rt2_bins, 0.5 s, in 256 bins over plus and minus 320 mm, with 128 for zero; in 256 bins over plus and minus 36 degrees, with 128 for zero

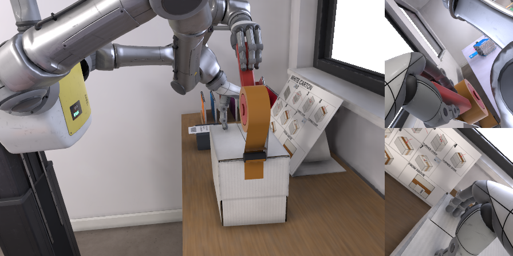R 599 -3 1026, 0 0 -100, 100 7 0, 69, tips 12 9 134, 25 95 135, 6 95 135, -12 96 131. L 601 -105 1220, -1 -48 -88, -1 88 -48, 16, tips 16 -33 134, 25 -66 136, 6 -66 134, -11 -56 130. Base. Camera 429 -822 1365, 3 92 -38, 99 -7 -9

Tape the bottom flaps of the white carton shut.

0 124 128 132 127 132 127 76 128 128 128 128 128 128 128 128 128 128 128 128 129 146 125 111 128 129 252 128 128 128 128 127 128 128 128 128 128 128 128 128 128 128
